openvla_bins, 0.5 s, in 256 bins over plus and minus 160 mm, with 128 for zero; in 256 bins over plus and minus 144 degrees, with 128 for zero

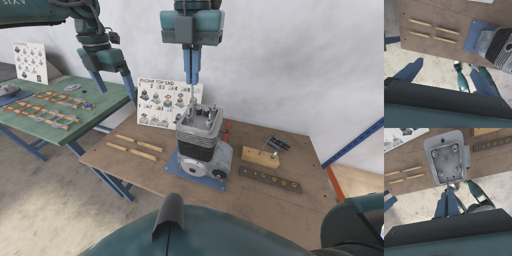R 1 -119 308, 1 74 68, 94 23 -25, 4. L -244 -119 416, 0 73 68, 94 23 -25, 110. Base. Head -7 43. Camera 582, 0 -73 -68

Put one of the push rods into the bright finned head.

127 145 143 128 128 128 1 128 128 128 128 128 128 255 128 128 128 128 128
